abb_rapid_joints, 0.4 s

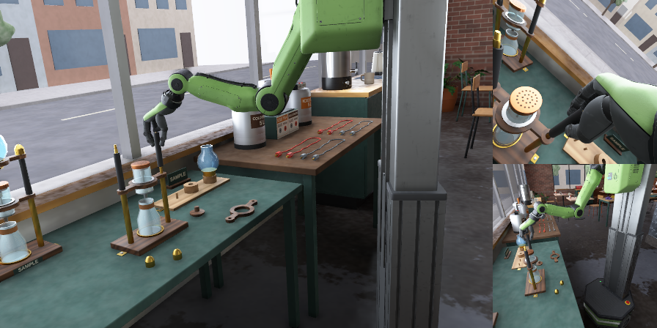R joints 24 9 84 -71 10, 622 -245 303, 3 -4 -100, 98 -20 3, 12, tips 15 32 124, 23 61 125, 6 58 125, -10 42 59. Torso joints 884. Base. Camera 72 1012 595, 19 -94 -28, -98 -18 -7
MoveAbsJ [24.1,8.9,84.4,-70.5,10.1], vmax, fine, tool0;
g_MoveTo 12.1;
Set_thumb [14.6,32.0,124.3];
Set_index [23.3,60.5,125.1];
Set_middle [6.0,57.7,125.3];
Set_ring [-10.1,42.1,59.3];
Set_torso [883.9];
Set_base [0.0,0.0,0.0];

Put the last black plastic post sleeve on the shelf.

MoveAbsJ [23.4,8.7,80.6,-66.0,9.8], vmax, fine, tool0;
g_MoveTo 0.0;
Set_thumb [14.6,37.9,123.0];
Set_index [23.7,58.7,125.3];
Set_middle [6.5,55.0,124.0];
Set_ring [-10.0,42.1,59.2];
